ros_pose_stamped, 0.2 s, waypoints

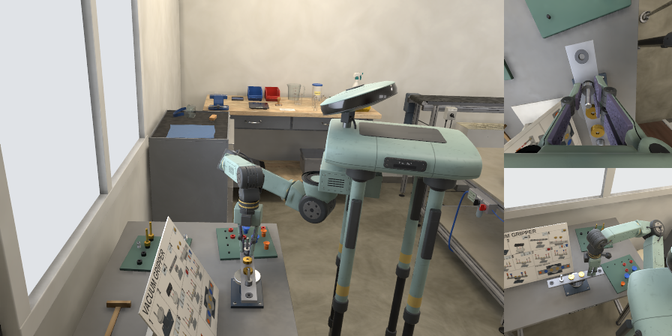R 428 255 123, 0 0 -100, -100 -5 0, 20. Base. Camera 183 1428 860, 19 -91 -36, -98 -21 4
pose: {position: {x: 0.4282, y: 0.2551, z: 0.1227}, orientation: {x: 0.726, y: -0.688, z: -0.002, w: 0.000}}
gripper: {position: 0.0199}
base: {forward: 0.0000, left: 0.0000, turn_left: 0.000}

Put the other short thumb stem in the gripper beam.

pose: {position: {x: 0.4283, y: 0.2542, z: 0.1198}, orientation: {x: 0.726, y: -0.687, z: -0.001, w: 0.001}}
gripper: {position: 0.0000}
base: {forward: -0.0001, left: -0.0001, turn_left: 0.000}
